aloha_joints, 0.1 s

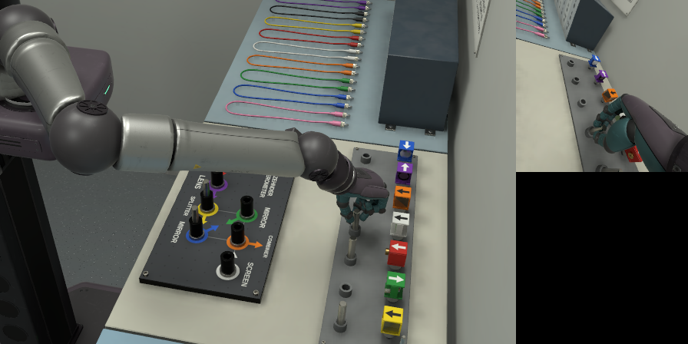R joints 48 87 72 78 -65 35 -28, 664 0 59, 3 4 -100, 70 71 5, 7, tips 15 33 124, 24 53 126, 6 57 126, -10 40 66, -21 39 60. Torso joints 786. Base. Camera 679 -925 915, -16 75 -64, 98 22 0
[0.838, 1.527, 1.250, 1.366, -1.133, 0.614, -0.489, 0.07, 0.015, 0.033, 0.124, 0.024, 0.053, 0.126, 0.006, 0.057, 0.126, -0.010, 0.040, 0.066, -0.021, 0.039, 0.060, 0.786, 0.000, 0.000, 0.000]

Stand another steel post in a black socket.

[0.839, 1.526, 1.250, 1.367, -1.134, 0.615, -0.489, 0.00, 0.015, 0.036, 0.123, 0.024, 0.051, 0.125, 0.006, 0.054, 0.125, -0.010, 0.040, 0.066, -0.021, 0.039, 0.060, 0.786, 0.000, 0.000, 0.000]
